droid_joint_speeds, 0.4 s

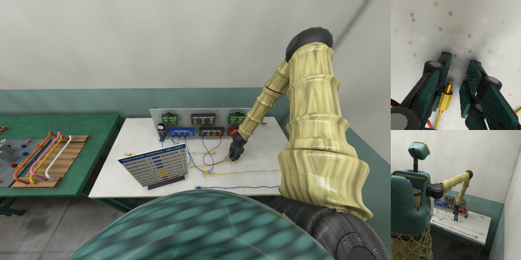R joints 115 33 -2 119 56 18 -2, 506 -429 24, 1 -7 -100, -99 -11 0, 23. Torso joints 827. Base. Head -16 49. Camera 126 -24 873, 63 -18 -75, -28 -96 0

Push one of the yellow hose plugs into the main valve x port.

[-0.08, -0.05, 0.22, 0.08, 0.00, 0.19, 0.14, 0.79, -0.002, 0.000, 0.000, 0.000, 0.00, 0.00]
